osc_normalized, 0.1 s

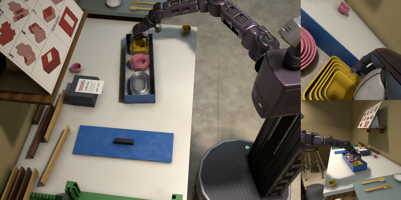R 517 -525 64, 0 0 -100, 99 -13 0, 46, tips 12 -1 105, 12 79 105, 5 37 55, -8 35 48, -18 35 44. Base. Camera 636 701 1196, -9 -60 -79, -99 14 0

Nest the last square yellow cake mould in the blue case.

[0.000, 0.000, 0.000, 0.000, 0.000, 0.000, -0.23, 0.000, 0.000, 0.000, 0.000, 0.000, 0.000, 0.000, 0.008, 0.013, 0.000, 0.000, 0.000, 0.001, -0.006, 0.012, 0.000, 0.000, 0.000]
